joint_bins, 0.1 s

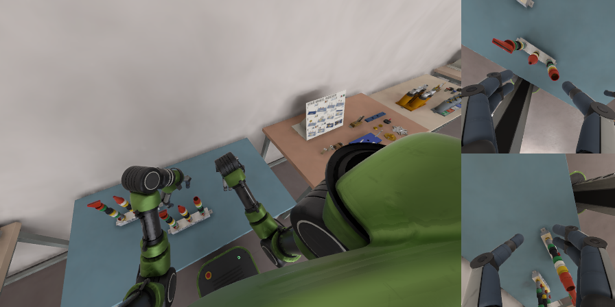R joints -11 -4 126 -15 -93 -155, 435 -172 1072, -12 4 -99, -94 31 13, 45, tips 0 -32 145, 12 31 147, -12 31 147. L joints -22 7 134 24 -109 152, 422 51 1179, 1 6 -100, 45 -89 -5, 78, tips 0 48 145, 12 -47 147, -12 -47 147. Torso joints 790. Base. Camera 100 -32 1788, 55 -26 -79, -43 -90 0

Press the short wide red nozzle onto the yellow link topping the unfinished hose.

128 128 128 128 128 128 92 128 128 128 128 128 128 128 128 128 128 128 128 128 128 128 161 128 128 128 128 128 128 128 128 128 128 128 128 128
